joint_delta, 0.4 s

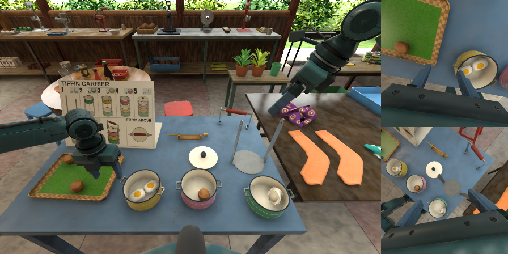R joints 102 59 -84 97 103 -82 -11, 508 -250 1150, 24 31 -92, 78 -63 -1, 110. L joints 85 59 -100 110 83 -78 52, 420 267 927, -1 1 -100, 0 -100 -1, 64. Torso joints 447. Base. Head 0 40. Camera 114 0 1384, 77 0 -64, 0 -100 0

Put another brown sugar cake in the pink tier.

L479600508420514523189500 B500500500 E500500
